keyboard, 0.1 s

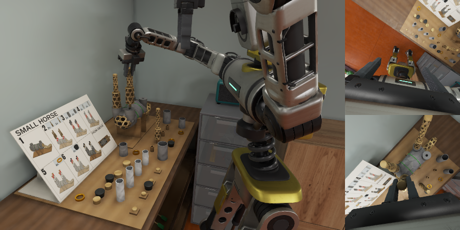R -201 277 1115, -24 93 29, 77 0 64, 21. L 29 66 621, 0 100 0, -5 0 100, 110. Base. Camera 648, 1 40 92, 100 -3 0

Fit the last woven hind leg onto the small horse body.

R> f2 x5
